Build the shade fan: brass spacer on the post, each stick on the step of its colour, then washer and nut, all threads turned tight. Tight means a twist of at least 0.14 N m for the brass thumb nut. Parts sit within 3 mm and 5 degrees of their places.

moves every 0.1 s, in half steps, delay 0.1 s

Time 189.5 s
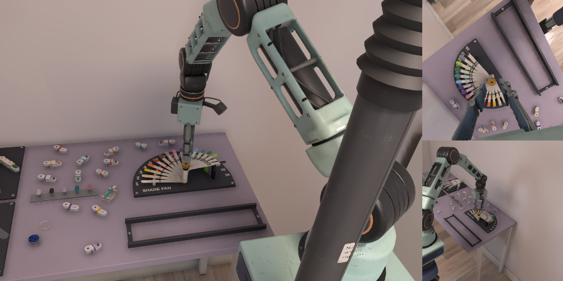C535 R498673482500600501494501400036e521547417

R528428456
R530442454
R526454458
R520470468
R512480480
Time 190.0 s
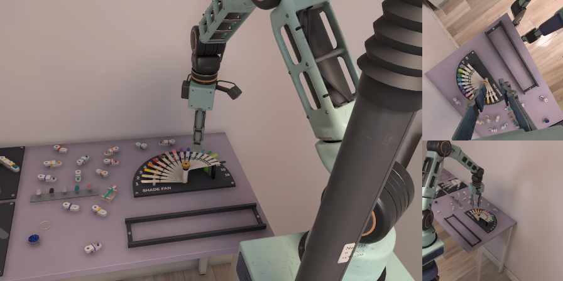C535 R505658471499600501494501400036e529533405

R508488490
R504492494
R502496496
hold
hold
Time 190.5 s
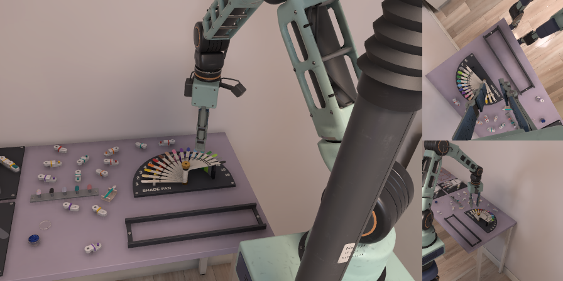C535 R506656469500600501494500400036e530532404

hold
hold
hold
hold
hold
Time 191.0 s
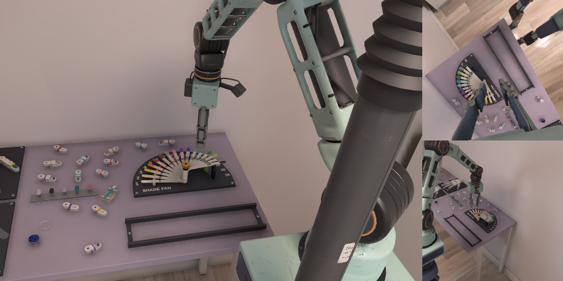C535 R506656469500600500494500400036e530532404

hold
hold
hold
hold
hold
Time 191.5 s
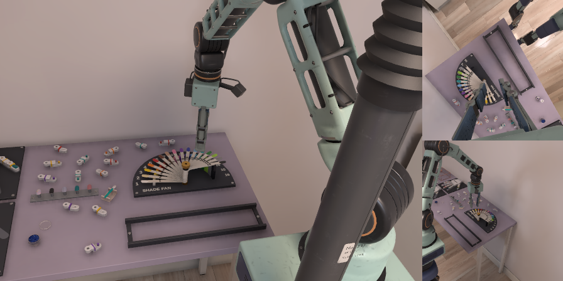C535 R506656469500600500494500400036e530532404

done
